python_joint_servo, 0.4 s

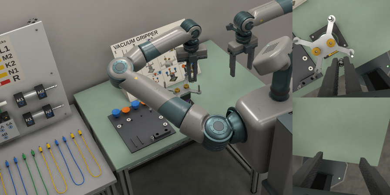R joints 118 32 -96 124 -66 85 -95, 446 -101 178, 0 0 -100, 9 -100 0, 84. L joints 109 36 -83 119 112 -98 -111, 475 134 202, 0 0 -100, -29 -96 0, 12. Torso joints 617. Base. Camera -773 725 1355, 71 -21 -67, -37 -92 -11
right.servo_j([2.051, 0.556, -1.671, 2.161, -1.146, 1.478, -1.662])
right.gripper.move(0.084)
left.servo_j([1.902, 0.621, -1.454, 2.077, 1.958, -1.704, -1.934])
left.gripper.move(0.012)
torso.move(0.617)
base.move(0.000, 0.000, 0.000)

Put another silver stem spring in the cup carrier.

right.servo_j([2.051, 0.555, -1.671, 2.161, -1.146, 1.478, -1.662])
left.servo_j([1.891, 0.563, -1.458, 2.085, 1.946, -1.679, -1.874])
left.gripper.move(0.000)
